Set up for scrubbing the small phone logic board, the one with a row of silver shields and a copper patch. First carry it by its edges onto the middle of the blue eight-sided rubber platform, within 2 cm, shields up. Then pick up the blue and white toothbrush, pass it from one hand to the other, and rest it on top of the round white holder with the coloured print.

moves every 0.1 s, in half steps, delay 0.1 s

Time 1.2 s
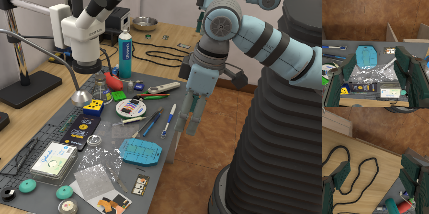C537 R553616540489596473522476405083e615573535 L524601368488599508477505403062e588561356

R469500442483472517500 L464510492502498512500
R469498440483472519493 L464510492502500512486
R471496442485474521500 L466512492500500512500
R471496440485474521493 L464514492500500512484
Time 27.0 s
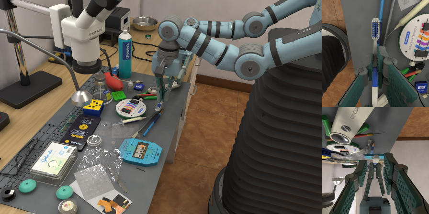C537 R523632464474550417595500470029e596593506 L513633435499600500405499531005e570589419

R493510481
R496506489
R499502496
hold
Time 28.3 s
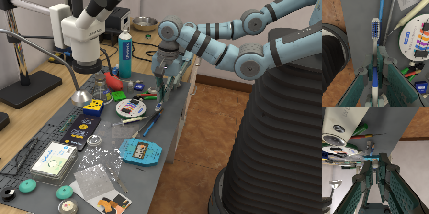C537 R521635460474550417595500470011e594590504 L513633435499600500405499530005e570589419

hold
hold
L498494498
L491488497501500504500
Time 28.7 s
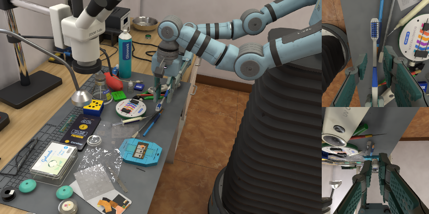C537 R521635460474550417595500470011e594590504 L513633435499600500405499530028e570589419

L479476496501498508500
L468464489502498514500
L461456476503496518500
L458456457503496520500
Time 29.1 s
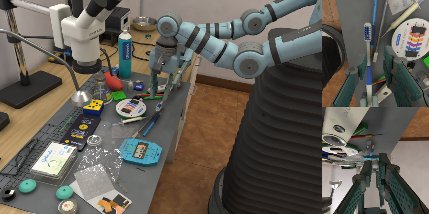C537 R521635460474550417595500470011e594590504 L509629434494600501405494530028e568587418

L460458436502496520500
R500500500 L466458421500496522500
L471458416500496522500
L474456413498498523500
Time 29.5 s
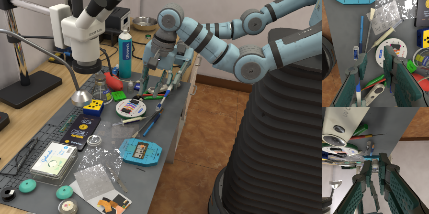C537 R521635460474550417595500470011e594590504 L501620422479598502406480527028e567588409

L481452414496498521500
L485446415494500523500
L490444421492502524500
L495444424490504522500
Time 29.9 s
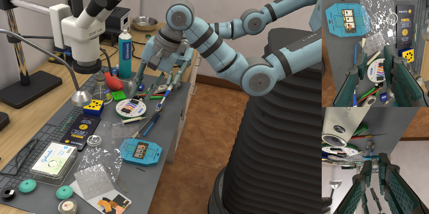C537 R521635460474550417595500470011e594590504 L496609404463593500410465526028e567589395

L499452437491504518500
L501466457494504511500
L500478476495502507500
L500490490
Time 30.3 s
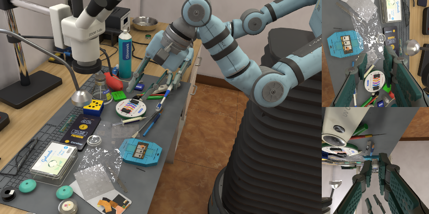C537 R521635460474550417595500470011e594590504 L496599391451587497417454531028e569588384

hold
hold
hold
R500498500 L500504500
Re506518497 L500510500e500510500
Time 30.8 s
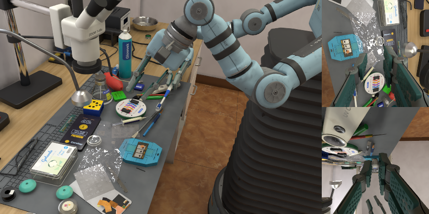C537 R521635460474550417595500470011e594590504 L496598389450587496417454532028e569587383

Re509530494 L500516500e500518500
Re509538494 L500522500e500526500
R500496500e507536495 L500526500e500528500
Re505540495 L500532500e500534500
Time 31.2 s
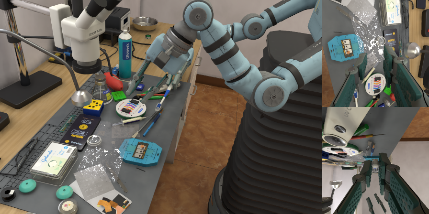C537 R521635460474551418595500470011e595595503 L496601389450587496417454532028e569591383

Re503542495 L500536502e500538500
Re501542496 L500540502e500540500
Re501542496 L500540500e500542500
Re499540496 L500540500e500542498
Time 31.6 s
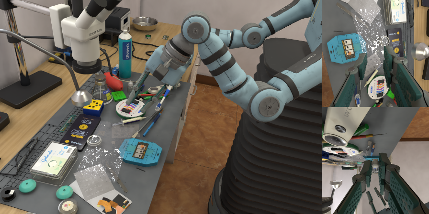C537 R521635460474551418595500470011e596604502 L496609390450587496417454532028e569599383

Re497538496 L502540500e500542500
Re498534498 L502538500e502540500
Re496532499 L500534500e500536500
R500500500e496526499 L500528500e500530500
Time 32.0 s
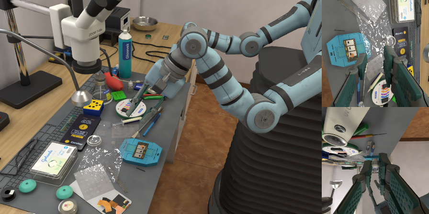C537 R521635460474551418595500470011e596612501 L496618389450587496417454532028e569607383

Re498522498 L500526500e500528500
L500520500e502520500
L500512500e502512500
hold
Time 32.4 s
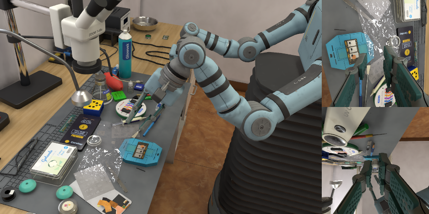C537 R521635460474550418595500470011e595617501 L496623389450587496417454532028e569613383

hold
R500502500
hold
hold
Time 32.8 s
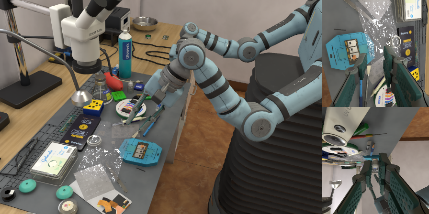C537 R521635460474550417595500470011e595617501 L496624389450587496417454532028e569613383

R489500498500506500500
R475502494502512500500
R454504490504522499500
R435504487506530499500
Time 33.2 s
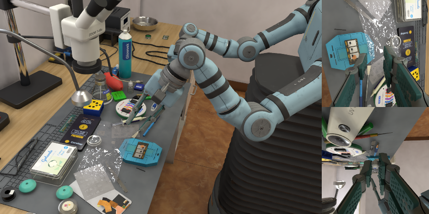C537 R518635459470551419594500465011e594616501 L496624389450587496417454532028e569613383

R424506485508536497500
R423508487508536499500
R435516489506530499500
R454522490504522501500
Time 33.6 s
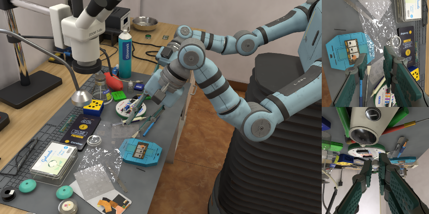C537 R503637456455555429584499446011e589608497 L496624389450587496417454532028e569613383

R472528493504514501500
R487526496
R496518501
R500510500
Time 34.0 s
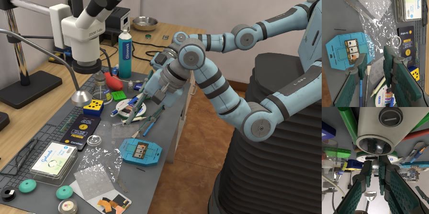C537 R498642455449556434579500439011e586602496 L496624389450587496417454532028e569613383

hold
R500500500500500500514
hold
hold
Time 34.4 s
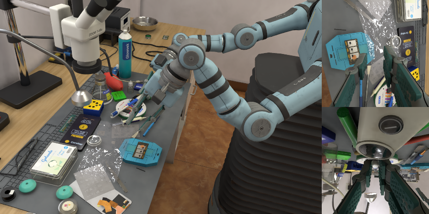C537 R498643455449556434579500439016e586602496 L496624389450587496417454532028e569613383

hold
hold
hold
R503490504500500500503
R508480509500500500508
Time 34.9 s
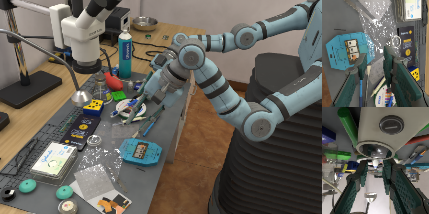C537 R498643455449556434579500439026e586601497 L496624389450587496417454532028e569613383

R518464523
R531452537500500500505
R544446555
R552448564
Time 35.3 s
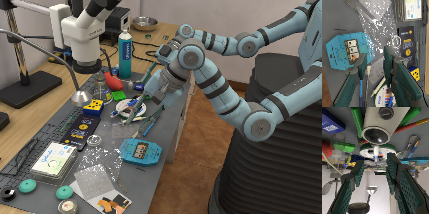C537 R502635461449556435579501438038e590610496 L496624389450587496417454532028e569613383

R554450566
R552452564
R539464550
R524476532498498498503
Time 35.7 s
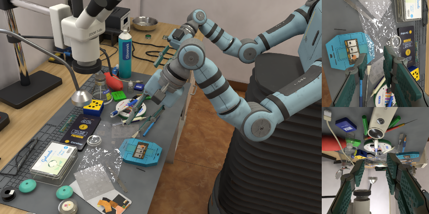C537 R513624475448556436578501438038e596618501 L496624389450587496417454532028e569613383

R511490514
hold
hold
hold
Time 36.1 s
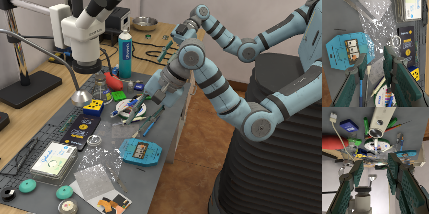C537 R515622478449556435579500438041e596619505 L496624389450587496417454532028e569613383

hold
hold
hold
hold
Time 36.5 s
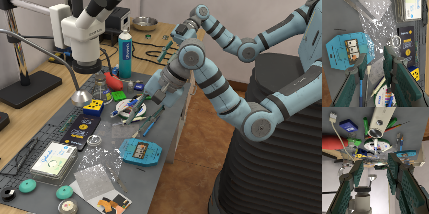C537 R515622478449556434579500439041e596619505 L496624389450587496417454532028e569613383

hold
hold
hold
hold
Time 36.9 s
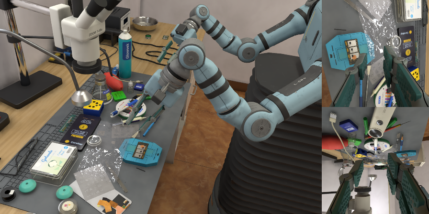C537 R515622478449556434579500439041e596619505 L496624389450587496417454532028e569613383

done
